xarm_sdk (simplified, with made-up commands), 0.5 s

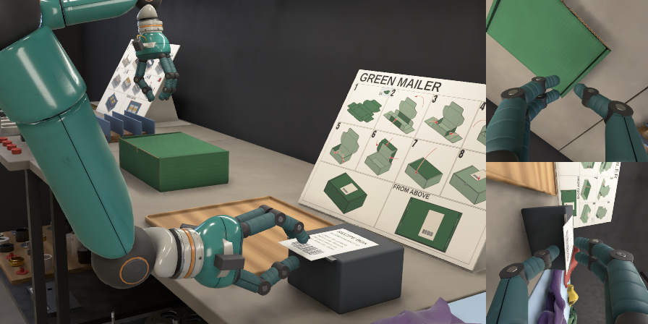R 466 -528 78, 99 1 -15, 15 0 99, 20, tips 0 -19 145, 12 18 146, -12 18 146. L 633 282 178, 2 -17 -98, -59 79 -15, 19, tips 0 19 145, 12 -18 146, -12 -18 146. Base. Camera -10 -1194 385, 50 83 -23, 86 -51 1
right.set_servo_cartesian([466.2, -528.0, 77.9, 98.5, 0.0, 90.5])
right.set_gripper_position(137)
right.move_thumb(0.0, -19.4, 145.1)
right.move_index(11.5, 17.8, 146.2)
right.move_middle(-11.5, 18.1, 146.2)
left.set_servo_cartesian([632.7, 282.1, 178.3, -171.3, -5.1, -143.8])
left.set_gripper_position(130)
left.move_thumb(0.0, 18.5, 145.5)
left.move_index(11.5, -18.0, 146.4)
left.move_middle(-11.5, -17.6, 146.4)
base.move(0.0, 0.0, 0.0)

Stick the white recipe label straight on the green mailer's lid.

right.set_servo_cartesian([469.8, -528.3, 77.5, 98.4, 0.0, 90.4])
right.set_gripper_position(23)
right.move_thumb(0.0, -10.8, 145.3)
right.move_index(11.5, 8.7, 146.5)
right.move_middle(-11.5, 9.2, 146.6)
left.set_servo_cartesian([632.5, 282.5, 178.2, -171.3, -5.1, -143.8])
left.set_gripper_position(132)
left.move_thumb(0.0, 17.9, 145.0)
left.move_index(11.5, -18.2, 146.5)
left.move_middle(-11.5, -17.7, 146.4)
base.move(0.1, 0.0, 0.0)
